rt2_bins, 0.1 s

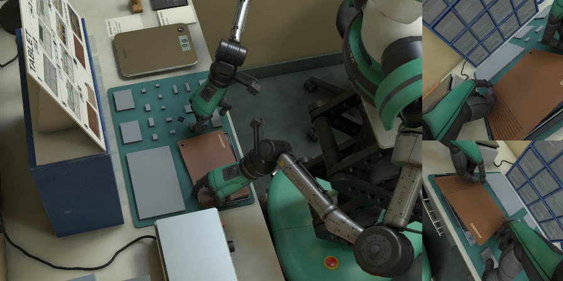R 424 -78 28, -19 -12 -97, 84 50 -22, 27, tips 16 18 107, 16 76 108, 7 44 74, -10 40 66, -22 39 60. L 443 132 13, 5 0 -100, -100 0 -5, 0, tips 32 -78 95, 29 -109 122, 5 -41 64, -10 -38 59, -22 -37 55. Base. Camera 604 914 1370, -10 -57 -82, -99 15 1

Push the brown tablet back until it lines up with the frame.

0 127 127 124 128 127 132 183 128 128 128 128 128 128 128 128 128 128 128 128 128 128 128 128 128 128 128 128 128 255 128 128 128 128 127 127 128 128 128 128 128 128 128 128 128 128 128 128
